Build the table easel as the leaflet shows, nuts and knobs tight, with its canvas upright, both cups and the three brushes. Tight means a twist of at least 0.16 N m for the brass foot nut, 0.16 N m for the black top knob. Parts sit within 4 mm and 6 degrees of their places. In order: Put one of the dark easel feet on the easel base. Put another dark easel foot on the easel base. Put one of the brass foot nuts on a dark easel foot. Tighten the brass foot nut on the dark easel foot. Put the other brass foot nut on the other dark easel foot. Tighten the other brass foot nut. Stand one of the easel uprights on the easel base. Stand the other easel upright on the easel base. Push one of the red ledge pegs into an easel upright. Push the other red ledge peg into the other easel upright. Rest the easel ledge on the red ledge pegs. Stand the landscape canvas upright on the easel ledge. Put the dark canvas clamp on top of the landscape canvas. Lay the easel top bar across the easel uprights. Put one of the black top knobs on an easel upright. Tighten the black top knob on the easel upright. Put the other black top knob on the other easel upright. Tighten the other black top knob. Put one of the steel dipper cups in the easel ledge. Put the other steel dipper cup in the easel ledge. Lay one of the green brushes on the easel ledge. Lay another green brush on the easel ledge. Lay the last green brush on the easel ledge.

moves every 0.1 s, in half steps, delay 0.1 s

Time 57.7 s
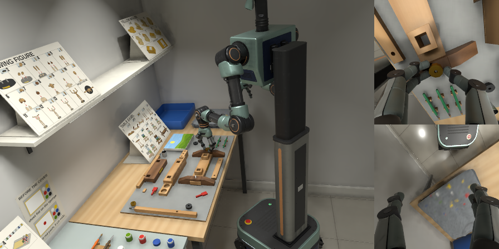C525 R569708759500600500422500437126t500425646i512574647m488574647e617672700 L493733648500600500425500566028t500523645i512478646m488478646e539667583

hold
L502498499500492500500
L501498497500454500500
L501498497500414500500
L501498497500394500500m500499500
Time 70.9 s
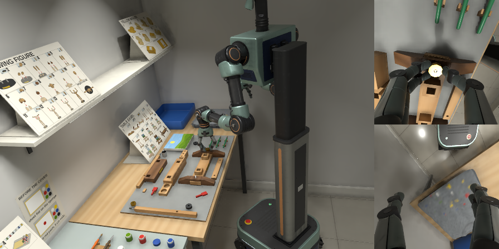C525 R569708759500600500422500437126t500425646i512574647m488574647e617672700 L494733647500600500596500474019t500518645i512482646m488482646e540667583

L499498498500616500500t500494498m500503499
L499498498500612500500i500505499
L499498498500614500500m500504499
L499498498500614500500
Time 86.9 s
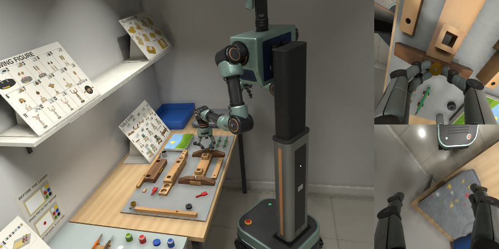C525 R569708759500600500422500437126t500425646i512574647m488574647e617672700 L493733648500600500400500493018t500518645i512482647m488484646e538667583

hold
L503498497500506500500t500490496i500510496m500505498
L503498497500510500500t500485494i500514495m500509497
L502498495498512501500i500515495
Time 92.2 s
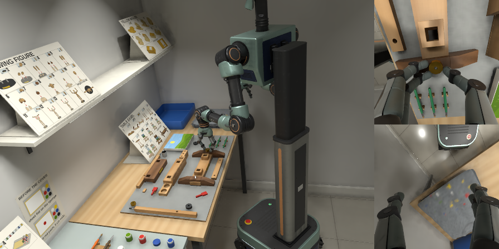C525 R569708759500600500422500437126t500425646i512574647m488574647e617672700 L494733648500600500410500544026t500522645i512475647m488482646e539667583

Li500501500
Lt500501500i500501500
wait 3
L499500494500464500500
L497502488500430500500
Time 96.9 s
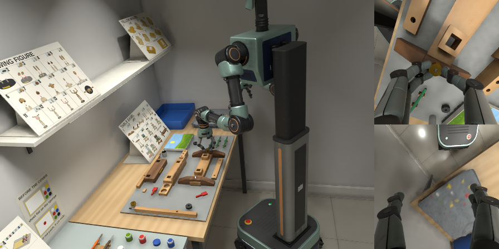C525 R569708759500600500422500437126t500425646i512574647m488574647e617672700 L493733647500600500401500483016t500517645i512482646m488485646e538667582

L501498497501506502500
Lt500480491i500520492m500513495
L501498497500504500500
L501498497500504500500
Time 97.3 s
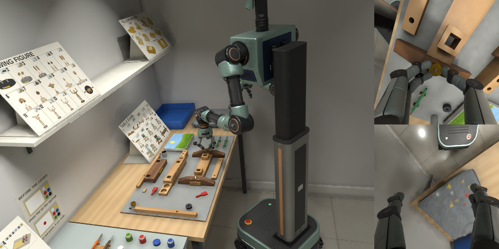C525 R569708759500600500422500437126t500425646i512574647m488574647e617672700 L493733647500600500401500486016t500517645i512482646m488486646e539666582

L501496497500506500500
L501496497500506500500
L501498497500506500500
hold
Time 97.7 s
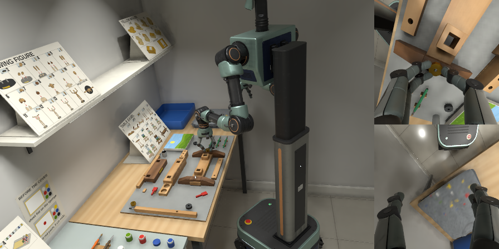C525 R569708759500600500422500437126t500425646i512574647m488574647e617672700 L493733647500600500401500489016t500517645i512482646m488486646e538667582

L501498497500504500500
L501498497500506500500
L501498497500506500500
L501498497501506502500
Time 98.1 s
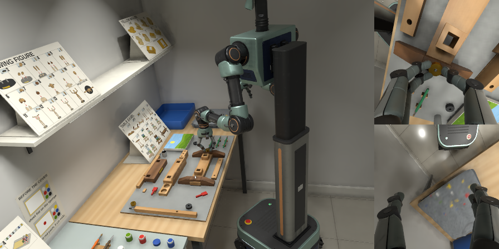C525 R569708759500600500422500437126t500425646i512574647m488574647e617672700 L493733647500600500400500492016t500517645i512482646m488486646e538667582

hold
L501496497500506500500i500521491m500512495
hold
L501498497500506500500
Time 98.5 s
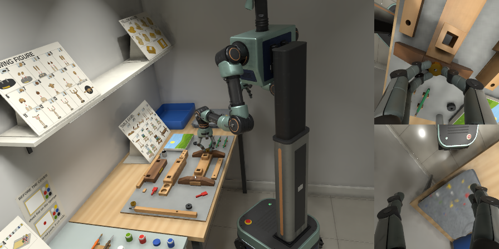C525 R569708759500600500422500437126t500425646i512574647m488574647e617672700 L493733647500600500400500494016t500517645i512482646m488486646e539666582

hold
L501498497500506500500
L501498497500506500500
L501498497500506500500
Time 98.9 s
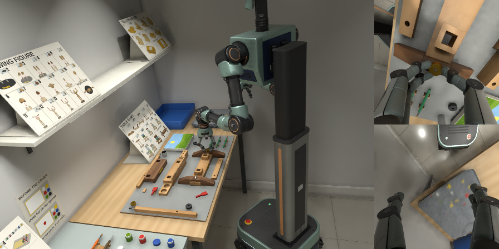C525 R569708759500600500422500437126t500425646i512574647m488574647e617672700 L493733647500600500400500497016t500517645i512482646m488486646e538667582

hold
L501498497500500500500
hold
Lm500511496
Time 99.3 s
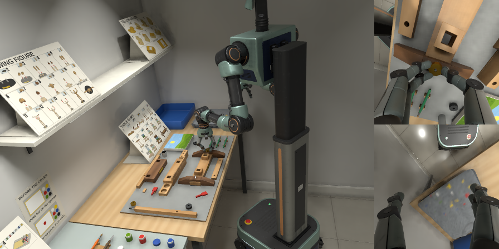C525 R569708759500600500422500437126t500425646i512574647m488574647e617672700 L493733647500600500400500498016t500517645i512482646m488486645e538667582

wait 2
Lt500482492i500520492m500510496
Lt500492497i500509497m500504499
Lt500501500i500499500m500499500
Lt500502500i500498500m500498500
Lt500503500i500497500m500497500
Lt500503500i500497500m500497500
Lt500508500i500492500m500490500
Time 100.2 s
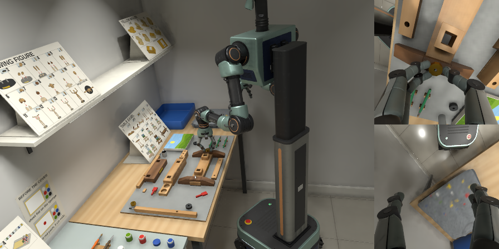C525 R569708759500600500422500437126t500425646i512574647m488574647e617672700 L493733647500600500400500498021t500520645i512480647m488483646e538667582

Li500494500m500488500
hold
Lm500496500
hold
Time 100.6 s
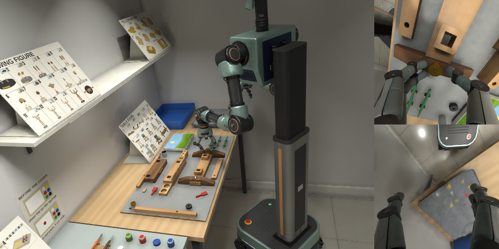C525 R569708759500600500422500437126t500425646i512574647m488574647e617672700 L493733647500600500400500498037t500527645i512473647m488473646e538667582

L503482501
L502460499
L502444499
L502436499
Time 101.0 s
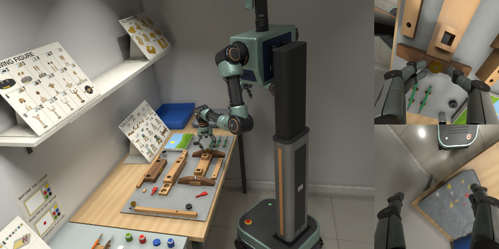C525 R569708759500600500422500437126t500425646i512574647m488574647e617672700 L493728647500600500400500498038t500528645i512473647m488472646e537666580

L502452499
hold
hold
hold
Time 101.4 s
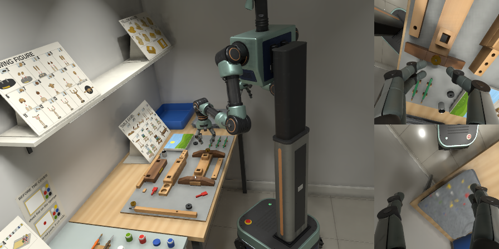C525 R569708759500600500422500437126t500425646i512574647m488574647e617672700 L493720647500600500400500498038t500528645i512473647m488472646e535665579

L501498497
B499505502
B496515508
B491528516
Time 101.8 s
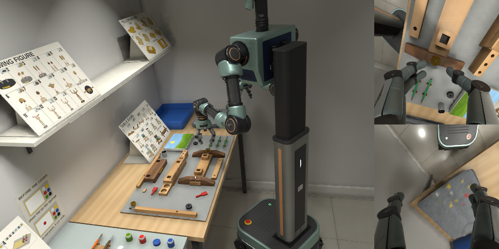C525 R568708759500600500423500437126t500425646i512574647m488574647e616672699 L493720646500600500400500498038t500528645i512473647m488472646e534665579

B487541522
B484551527
B482558531
B481559533
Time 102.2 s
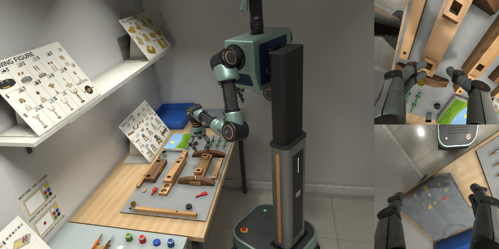C525 R549708740500600500427500431126t500425646i512574647m488574647e603672687 L482720623500600500400500491038t500528645i512473647m488472646e528665561

B481559532
B483555530
B486547526
B489535520
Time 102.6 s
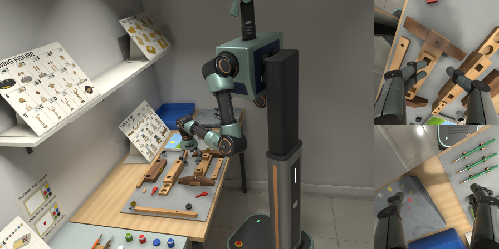C525 R526708714501600500434501425126t500425646i512574647m488574647e585672666 L470720591500600500402500482038t500528645i512473647m488472646e522665534

B493522513
B497510506
hold
hold
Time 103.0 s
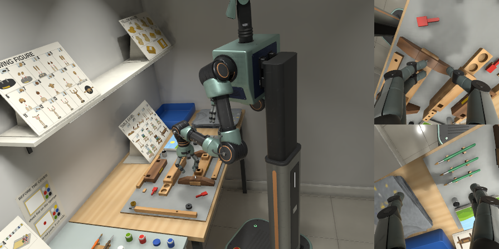C525 R519708705500600500436500423126t500425646i512574647m488574647e578672657 L467720580500600500402500479038t500528645i512473647m488472646e521666523

hold
hold
hold
hold
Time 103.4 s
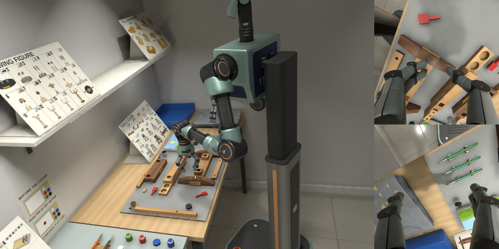C525 R519708706500600500436500423126t500425646i512574647m488574647e578672657 L467720581500600500402500479038t500528645i512473647m488472646e521665522

L503498501
hold
hold
hold
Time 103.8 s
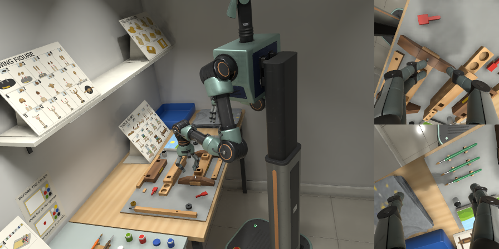C525 R519708706500600500436500423126t500425646i512574647m488574647e578672657 L467720581500600500402500479038t500528645i512473647m488472646e521666523

L470502487500494500500t500502501i500499500
L439504474500486500500
L415506465500482500500
L407506462500480500500
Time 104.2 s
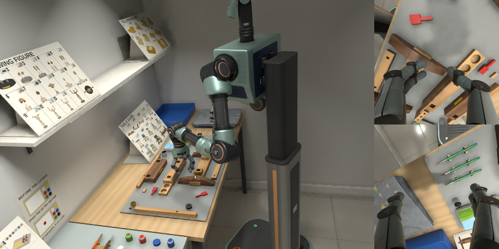C525 R519708706500600500436500423126t500425646i512574647m488574647e578672657 L458721578500600500404500472040t500529646i512472647m488472646e512664518

L405506462501480502500
L406506464501480502500
L405504462501480502500
L405504462501480502500
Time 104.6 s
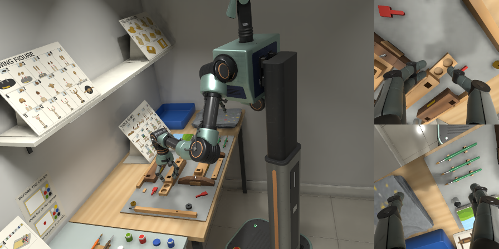C525 R519708706500600500436500423126t500425646i512574647m488574647e578672657 L435723569500600500410500457040t500530646i512472647m488472646e488654511

L405506462500480500500
L403506461500480500500
L405506462501480502500
L405506462499480503500
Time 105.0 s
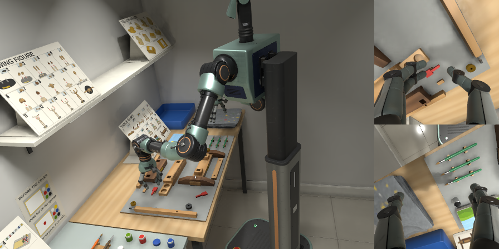C525 R519708706500600500436500423126t500425646i512574647m488574647e578672657 L414725561501600500417501444040t500530646i512472647m488472646e477651514

L408506463499480503500
L409506465499480503500
L426514471501484502500
L451522482501490502500
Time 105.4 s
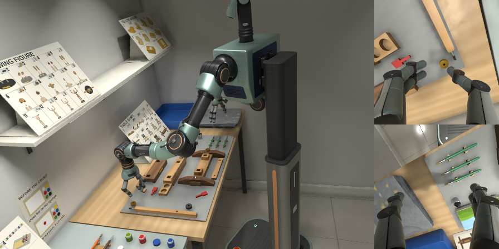C525 R519708706500600500436500423126t500425646i512574647m488574647e578672657 L397726554500600500425500434040t500530646i512472647m488472646e469651521

L478516490
L497504497
L504498500498500501500
hold
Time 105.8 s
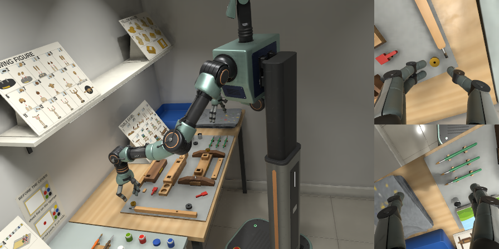C525 R519708706500600500436500423126t500425646i512574647m488574647e578672657 L392729552500600501427500432040t500530646i512472647m488472646e465651527

hold
hold
hold
hold
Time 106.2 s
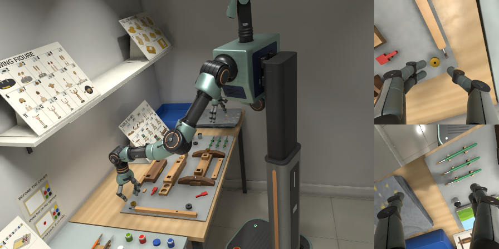C525 R519708706500600500436500423126t500425646i512574647m488574647e578672657 L392730552500600500427500431040t500530646i512472647m488472646e465651527

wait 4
L503496501
hold
hold
L504496498
hold
L503506501
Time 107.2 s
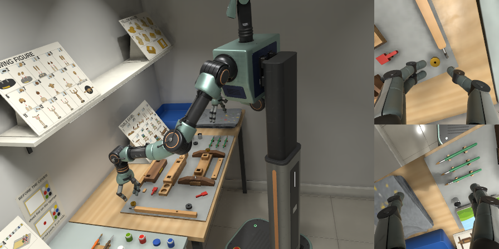C525 R519708706500600500436500423126t500425646i512574647m488574647e578672657 L392729552500600500427500431040t500530646i512472647m488472646e465651527

L502522506
L503534507
L502538506
L502536504501502502500
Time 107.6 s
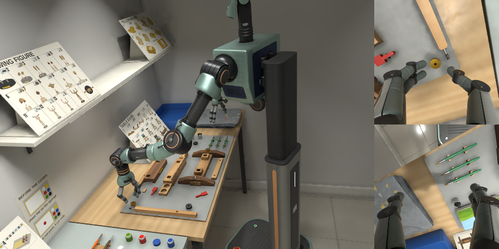C525 R519708706500600500436500423126t500425646i512574647m488574647e578672657 L392735553500600500427501431040t500530646i512472647m488472646e465653532

L501530502
L504520498
L502508499
hold
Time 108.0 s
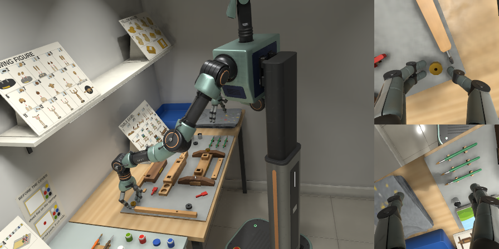C525 R519708706500600500436500423126t500425646i512574647m488574647e578672657 L392741553500600501427500432040t500530646i512472647m488472646e465653535

hold
hold
L504498500
L504500500
L504504500
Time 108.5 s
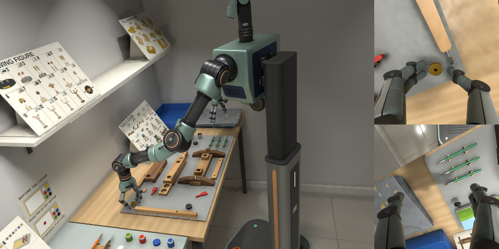C525 R519708706500600500436500423126t500425646i512574647m488574647e578672657 L392741553500600501427500432040t500530646i512472647m488472646e465654535

L503504501498498501500
L503504501
L503498501500500500500
L502496499t500500499
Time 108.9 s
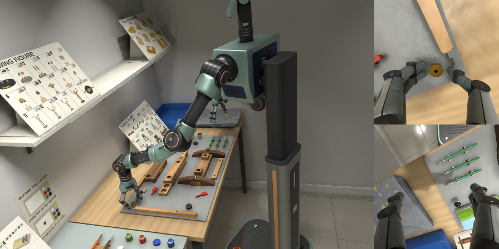C525 R519708706500600500436500423126t500425646i512574647m488574647e578672657 L392742553500600500427500432041t500530646i512472646m488472646e465654536

hold
hold
hold
hold
hold
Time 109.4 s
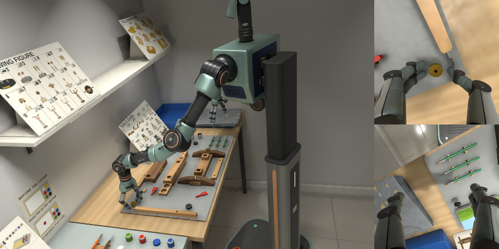C525 R519708706500600500436500423126t500425646i512574647m488574647e578672657 L392742553500600500427500432040t500530645i512472647m488472646e464654536

Lt500497500i500504500m500503500
Lt500489500i500510500m500511500
Lt500495499i500504499m500503499
Lt500499500i500502500m500501500
Lt500496500i500504500m500504500
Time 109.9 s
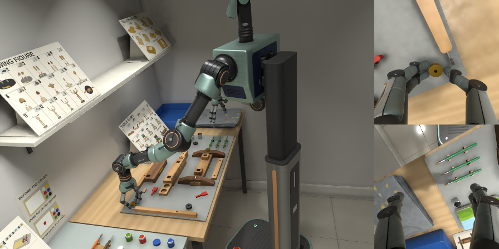C525 R519708706500600500436500423126t500425646i512574647m488574647e578672657 L392742553500600500427500432027t500523645i512478646m488478646e464654536

Lt500497501m500503501
hold
Lt500498499i500503499m500502499
Lt500492497i500507498m500506498
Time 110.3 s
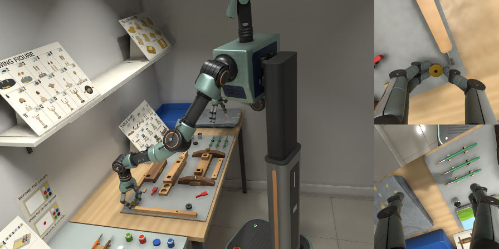C525 R519708706500600500436500423126t500425646i512574647m488574647e578672657 L392742553500600500427500432023t500521645i512481647m488480647e464654536

Lt500493497i500506498m500505498
Lt500496499i500504499m500503500
Lt500496499i500505498m500503499
L503496501t500495499m500504499
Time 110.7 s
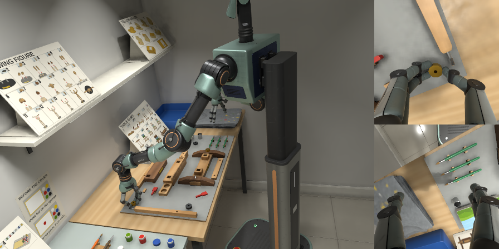C525 R519708706500600500436500423126t500425646i512574647m488574647e578672657 L392742553500600500427500432019t500519644i512482646m488482646e464654536

Lt500494498i500506498
Lm500504499
L503492501i500505499
L503472501
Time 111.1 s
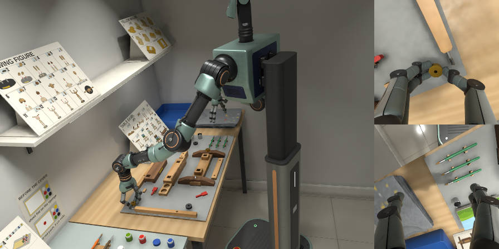C525 R519708706500600500436500423126t500425646i512574647m488574647e578672657 L392742553500600500427500432019t500519645i512483646m488482646e464654536

L505448502
L527438508500496500500
L555440517500490500500t500495499
L583460530500486500500t500494499
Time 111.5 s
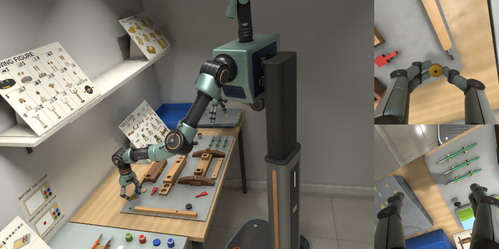C525 R519708706500600500436500423126t500425646i512574647m488574647e578672657 L395732555499600500428499430019t500519644i512483646m488482646e467653529

L599480538502482499500t500493498i500506498m500505498
L604490540501480497500
L605490542501480497500t500494498m500505499
L605490542500480500500i500505498m500504499
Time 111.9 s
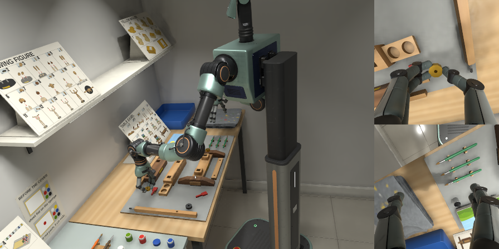C525 R519708706500600500436500423126t500425646i512574647m488574647e578672657 L418728564500600500439500421018t500518645i512483646m488483646e480654516

L607490541500480500500t500495498i500504499
L607490541501480497500t500497499i500503499m500503499
L604490540501480497500m500502499
L604490540500480500500t500498499i500502499
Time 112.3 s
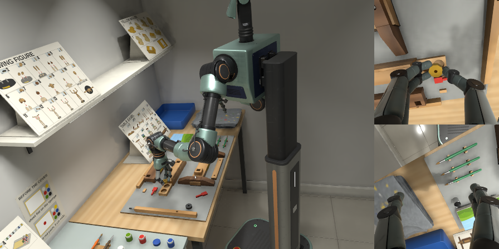C525 R519708706500600500436500423126t500425646i512574647m488574647e578672657 L437726571500600500450500413019t500519645i512483646m488483646e490657514

L604490540500480500500
L604490540500480500500t500497499
L601492537500482500500t500496499i500503500
L585502531499484498500t500495498i500504499m500503499
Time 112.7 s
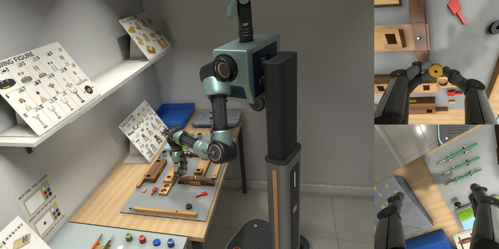C525 R519708706500600500436500423126t500425646i512574647m488574647e578672657 L461724580499600500465500406020t500519645i512483646m488482646e516666522

L560512522499488498500
L529512511
L511506504
Lt500495499m500504499
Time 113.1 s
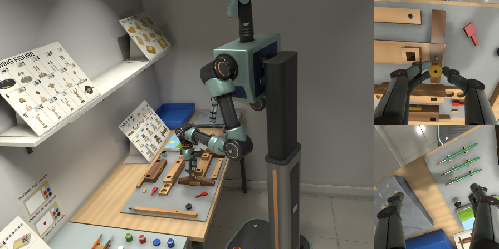C525 R519708706500600500436500423126t500425646i512574647m488574647e578672657 L469726584500600500470500405019t500519645i512483646m488482646e527667529

hold
hold
hold
hold
